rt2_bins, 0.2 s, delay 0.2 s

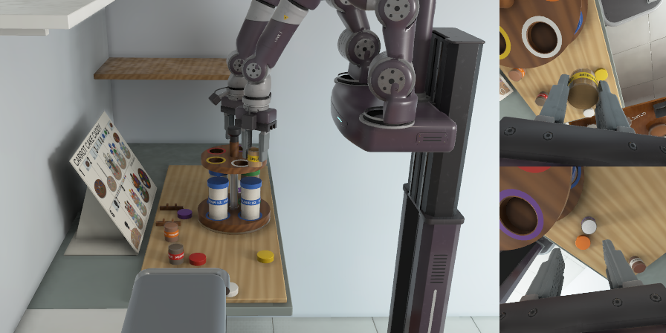R 413 -147 212, 0 1 -100, 76 -65 0, 52. L 372 121 256, 1 2 -100, -86 51 1, 37. Base. Camera 436 1548 798, -3 -93 -37, -100 3 1

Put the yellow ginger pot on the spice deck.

0 128 125 101 129 127 123 113 154 105 134 128 128 128 183 128 128 128
